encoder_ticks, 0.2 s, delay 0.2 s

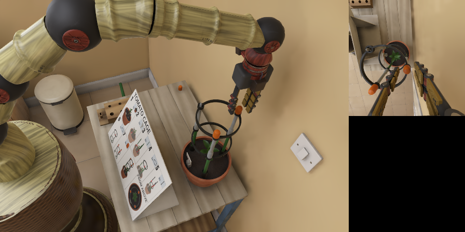R joints 34 35 11 59 1 73 80, 643 -414 1140, 2 0 -100, 91 -41 2, 43. Torso joints 250. Base. Camera 104 -633 1838, 42 39 -82, 72 -70 4
2439,2447,2172,2722,2055,2884,2955,43,250,0,0,2048

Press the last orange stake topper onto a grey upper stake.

2438,2453,2167,2714,2053,2898,2957,48,250,0,0,2048
